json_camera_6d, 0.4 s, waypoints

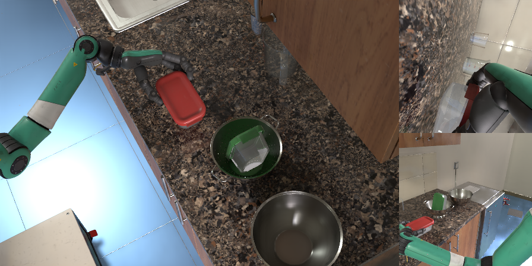R -79 -131 1601, 65 76 -6, 74 -60 31, 91, tips 22 3 153, 30 112 155, 6 118 155. Camera 1385, -8 -51 -86
{"arm": {"position": [-0.079, -0.131, 1.601], "rotation": [-0.198, 0.240, 0.950, 0.737, -0.602, 0.306], "gripper": 0.091, "thumb": [0.022, 0.003, 0.153], "index": [0.030, 0.112, 0.155], "middle": [0.006, 0.118, 0.155]}}

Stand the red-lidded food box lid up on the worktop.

{"arm": {"position": [-0.077, -0.114, 1.626], "rotation": [-0.157, 0.317, 0.935, 0.750, -0.578, 0.322], "gripper": 0.076, "thumb": [0.020, 0.021, 0.153], "index": [0.029, 0.105, 0.156], "middle": [0.007, 0.106, 0.154]}}
